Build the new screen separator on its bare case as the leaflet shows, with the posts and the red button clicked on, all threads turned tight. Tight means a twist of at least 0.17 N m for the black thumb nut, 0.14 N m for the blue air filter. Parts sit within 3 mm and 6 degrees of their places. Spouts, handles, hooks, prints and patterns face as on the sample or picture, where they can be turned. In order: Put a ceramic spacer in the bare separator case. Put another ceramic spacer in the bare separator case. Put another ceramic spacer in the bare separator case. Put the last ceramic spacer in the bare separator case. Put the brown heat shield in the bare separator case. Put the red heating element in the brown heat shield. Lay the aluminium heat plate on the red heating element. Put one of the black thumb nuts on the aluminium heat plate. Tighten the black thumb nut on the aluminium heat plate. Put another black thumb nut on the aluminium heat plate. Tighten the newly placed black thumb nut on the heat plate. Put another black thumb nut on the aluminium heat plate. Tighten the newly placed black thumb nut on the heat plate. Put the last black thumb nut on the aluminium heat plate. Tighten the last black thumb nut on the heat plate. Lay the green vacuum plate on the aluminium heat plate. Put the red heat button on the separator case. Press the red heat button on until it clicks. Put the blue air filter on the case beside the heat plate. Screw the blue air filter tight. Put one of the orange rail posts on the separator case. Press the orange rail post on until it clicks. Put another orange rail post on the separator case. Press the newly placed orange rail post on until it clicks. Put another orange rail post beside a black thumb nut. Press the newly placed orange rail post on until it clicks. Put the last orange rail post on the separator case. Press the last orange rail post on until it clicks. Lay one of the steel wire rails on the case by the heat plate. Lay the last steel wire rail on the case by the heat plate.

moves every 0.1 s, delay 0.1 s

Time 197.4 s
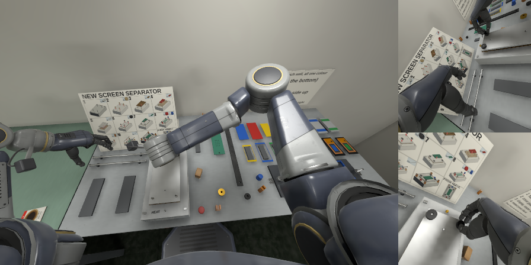C551 R476626320500600501515499599008t515536624i524559625m506559625r490540566l479539560e541551320 L403615310500600500431500428086t515504625i523403626m507403625r490460566l478461560e389606231 E494552

R503496499t500499501
Rm500497499
Rm500493497
hold
Rm500496498
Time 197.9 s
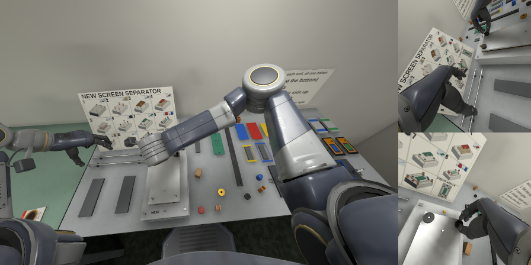C551 R476624319500600500521500598011t515535625i524559625m507563627r490540566l479539560e540550320 L403614310500600500431500428086t515504625i523403626m507403625r490460566l478461560e389606231 E494552

hold
R501500499500491500500
R501500499500476500500
R502500499500462500500e536490502
R503500499500452501500e548487499
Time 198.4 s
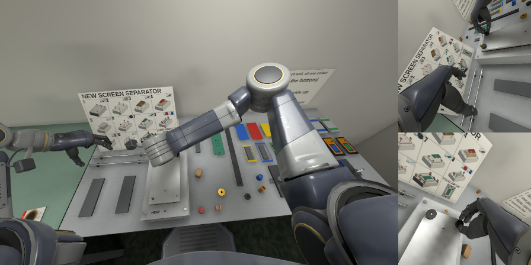C551 R476625319500600500504500600010t515535625i524559625m507559625r490540566l479539560e544549320 L403614310500600500431500428086t515504625i523403626m507403625r490460566l478461560e389606231 E494552

R502499499500448501500
R502499499500448500500e550490493
R501499499500454500500e536486491
R501499499500465501500e523487492
R501499500500473501500e509481492
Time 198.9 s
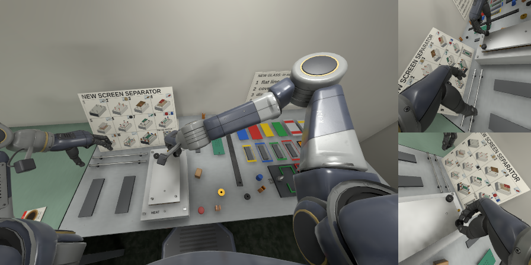C551 R476625319501600500429501570009t515535625i524559625m507559625r490540566l479539560e567543318 L403614310500600500431500428086t515504625i523403626m507403625r490460566l478461560e388606231 E494552

R501499500500475501500
R500499500500476501500
R501499501501477501500e511513501
R501500501501476500500e519536505
R501500499500475500500e517553506
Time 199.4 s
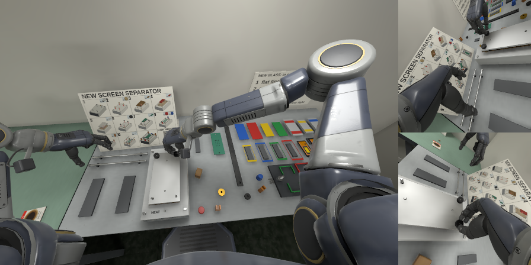C551 R476624320500600500402500522009t515535625i524559625m507559625r490540566l479539560e573539315 L403614310500600500431500428086t515504625i523403626m507403625r490460566l478461560e389606231 E494552

R501499498500476500500e512554504
R501499499500472500500e503556502
R501500499501463500500e489556502
R501501499501454500500
R501500500501449500500
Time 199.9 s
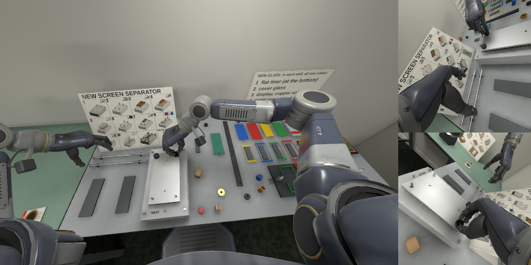C551 R476625320500600500405500469009t515535625i524559625m507559625r490540566l479539560e576568317 L403615309500600500431500428086t515504625i523403626m507403625r490460566l478461560e388606231 E494552

R500500499500446500500e451505509
R500500499500445499500
R500499500501446500500e444487504
R501499499501453500500
R501499499501462500500e459489498
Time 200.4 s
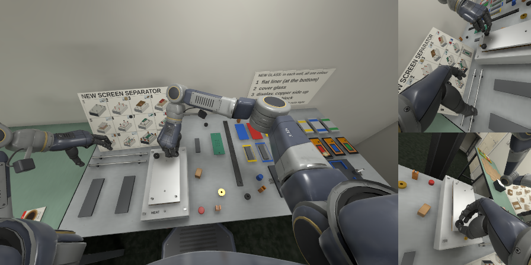C551 R476625319499600499474499403009t515535625i524559625m507559625r490540566l479539560e551571320 L403614309500600500431500428086t515504625i523403626m507403625r490460566l478461560e389606230 E494552

R502505499501478499500
R502509500501495499500
R502508500501514500500
R502506501501531500500e528508503
R502506501500544500500e543513501
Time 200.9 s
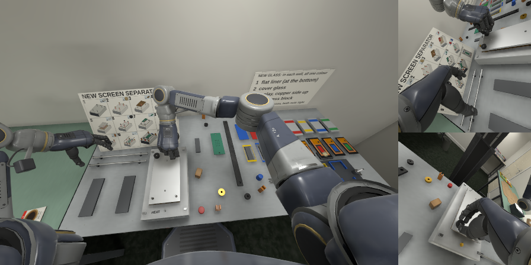C551 R476626320499600500501500400009t515534625i524559625m507558624r490540566l479539560e543570321 L403614310500600500431500428086t515504625i523403626m507403625r490460566l478461560e389606231 E494552

R502506501500552500500m499502502e553516497
R503506501500556500500m499502503e557512493
R503506501500556500500e552504491
R502505501500551499500m500503503e542496491
R502506501500546499500e531488493
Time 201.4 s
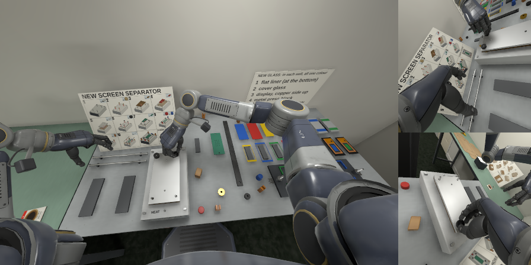C551 R476626320499600500421500439009t515535625i524559625m506558624r490540566l479539560e569574319 L403614310500600500431500428086t515504625i523403626m507403625r490460566l478461560e388606231 E494552

R503506501500543500500m500504503e523480495
R503506500500539500500
R503506500499536500500t499500499m501505504e508490498
R503506499499535500500e504509498
R503506499499536500500e496514500
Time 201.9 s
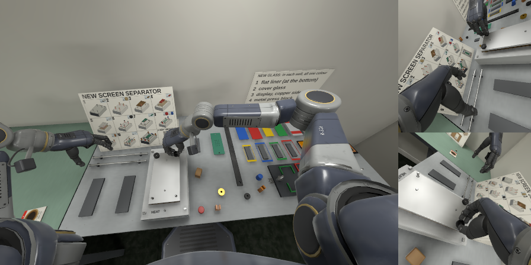C551 R476626320500600501401500510009t515535624i524559625m506557624r490540566l479539560e579565317 L403615310500600500431500428086t515504625i523403626m507403625r490460566l478461560e389606231 E494552

R503506499499537500500m500506504
R503506498499540500500
R503506498499546500500t500500501m500507505
R502506499499551500500e455516508
R502506499499554500500m500508505e444514506
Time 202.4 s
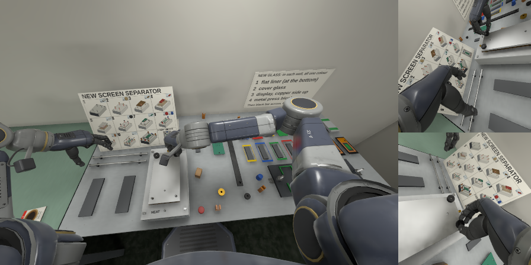C551 R476626320499600501433499574009t515535624i524559625m506557624r490540566l479539560e571572319 L403614310500600500431500428086t515504625i523403626m507403625r490460566l478461560e388606231 E494552

R502506498499554500500e443516502
R502507498499547500500e451514498
R502505498499537500500t501500500m501510505e463506497
R502501497499521500500e479501498
R502501498m501511505
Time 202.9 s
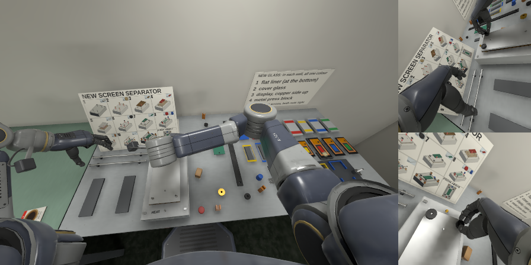C551 R476626320500600501515499599008t514535625i524559625m506557625r490540566l479539560e545577320 L403615310500600500431500428086t515504625i523403626m507403625r490460566l478461560e389606231 E494552

hold
R502499499500500500500m500509503
hold
Rm500505501
R500500499m500495497
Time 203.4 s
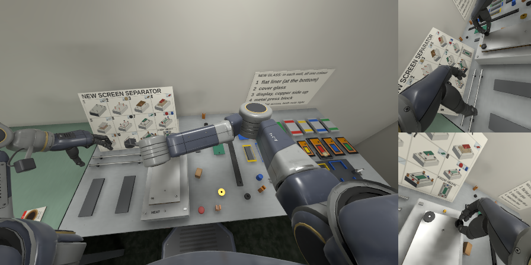C551 R476625319501600501520499598013t515535625i524559625m507566629r490540566l479539560e543577319 L403614310500600500431500428086t515504625i523403626m507403625r490460566l478461560e389606231 E494552

Rm500493497
Rm500494497
R500498499500500501500
R500496499499499501500e501491502
R501496499500487501500m500499500e512480505
